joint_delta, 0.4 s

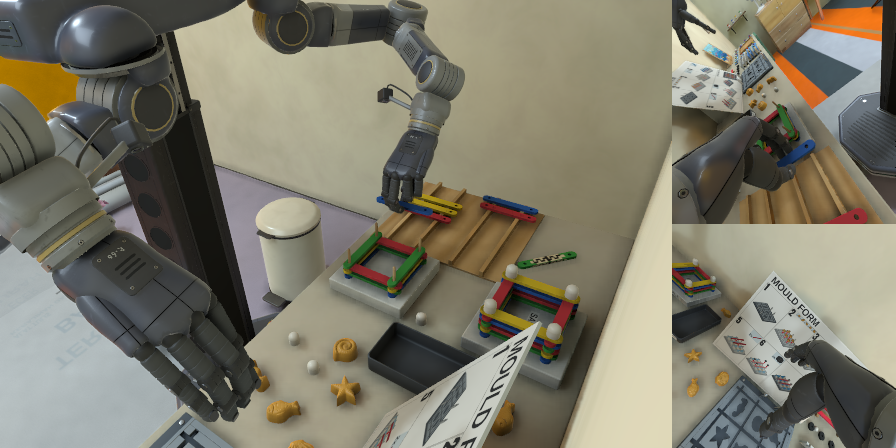R joints 99 74 -53 103 82 -91 -3, 371 -472 1053, 0 0 -100, 100 0 0, 96, tips 15 -12 123, 21 106 124, 4 106 125, -13 107 122, -28 104 102. L joints 51 79 -99 104 107 -60 -56, 373 87 878, 0 0 -100, 19 98 0, 14, tips 15 -32 124, 23 -62 126, 6 -61 126, -10 -40 64, -21 -39 58. Torso joints 546. Base. Camera 629 -660 1397, -38 72 -58, 90 43 -7

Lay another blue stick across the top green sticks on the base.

R500498499500498501499500 L370548546492501521631497t500498500i500501500m500501499r500500500l501500501 T501 B500500500
